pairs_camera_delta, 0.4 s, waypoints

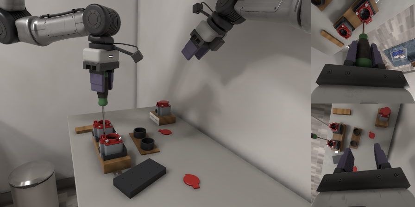R 120 -162 623, -51 55 66, 70 -19 69, 50. L -154 -50 555, -9 95 31, -36 26 -90, 29. Base. Camera 372, 4 -95 -30

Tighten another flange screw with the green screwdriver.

R: position x=+0 y=+0 z=+0 | L: position x=+2 y=+2 z=+2 rotation rx=-2.7 ry=+54.5 rz=+16.7 grip=-29 | base forward=+0 left=+0 turn_left=+0.0
